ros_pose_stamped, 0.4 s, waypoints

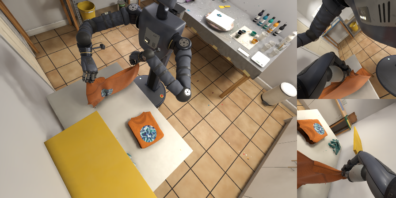R 636 -22 349, 45 7 -89, 20 96 18, 0, tips 16 40 125, 23 51 126, 7 50 126, -12 47 122, -27 49 110. L 285 17 266, -1 -7 -100, 17 98 -7, 0, tips 14 -46 123, 22 -54 127, 3 -50 127, -12 -47 122, -28 -49 110. Base. Camera 812 458 1040, -42 -21 -89, -65 75 13
right_pose: {position: {x: 0.6357, y: -0.0224, z: 0.3493}, orientation: {x: 0.122, y: 0.964, z: 0.066, w: 0.226}}
right_gripper: {position: 0.0000}
right_thumb: {thumb_x: 0.0160, thumb_y: 0.0400, thumb_z: 0.1250}
right_index: {index_x: 0.0225, index_y: 0.0509, index_z: 0.1259}
right_middle: {middle_x: 0.0067, middle_y: 0.0497, middle_z: 0.1257}
right_ring: {ring_x: -0.0125, ring_y: 0.0469, ring_z: 0.1220}
right_little: {little_x: -0.0272, little_y: 0.0495, little_z: 0.1096}
left_pose: {position: {x: 0.2846, y: 0.0175, z: 0.2659}, orientation: {x: -0.086, y: -0.996, z: 0.037, w: 0.002}}
left_gripper: {position: 0.0000}
left_thumb: {thumb_x: 0.0140, thumb_y: -0.0459, thumb_z: 0.1235}
left_index: {index_x: 0.0215, index_y: -0.0536, index_z: 0.1266}
left_middle: {middle_x: 0.0034, middle_y: -0.0500, middle_z: 0.1266}
left_ring: {ring_x: -0.0125, ring_y: -0.0470, ring_z: 0.1219}
left_little: {little_x: -0.0281, little_y: -0.0490, little_z: 0.1096}
base: {forward: 0.0000, left: 0.0000, turn_left: 0.000}

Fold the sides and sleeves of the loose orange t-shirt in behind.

right_pose: {position: {x: 0.6403, y: 0.0078, z: 0.3173}, orientation: {x: 0.124, y: 0.963, z: 0.078, w: 0.226}}
right_gripper: {position: 0.0004}
right_thumb: {thumb_x: 0.0204, thumb_y: 0.0804, thumb_z: 0.1019}
right_index: {index_x: 0.0178, index_y: 0.0263, index_z: 0.1137}
right_middle: {middle_x: 0.0049, middle_y: 0.0377, middle_z: 0.1190}
right_ring: {ring_x: -0.0125, ring_y: 0.0473, ring_z: 0.1220}
right_little: {little_x: -0.0271, little_y: 0.0494, little_z: 0.1096}
left_pose: {position: {x: 0.2884, y: 0.0480, z: 0.2347}, orientation: {x: -0.086, y: -0.996, z: 0.022, w: 0.002}}
left_gripper: {position: 0.0004}
left_thumb: {thumb_x: 0.0207, thumb_y: -0.0806, thumb_z: 0.1020}
left_index: {index_x: 0.0188, index_y: -0.0274, index_z: 0.1143}
left_middle: {middle_x: 0.0052, middle_y: -0.0364, middle_z: 0.1189}
left_ring: {ring_x: -0.0125, ring_y: -0.0479, ring_z: 0.1219}
left_little: {little_x: -0.0276, little_y: -0.0494, little_z: 0.1096}
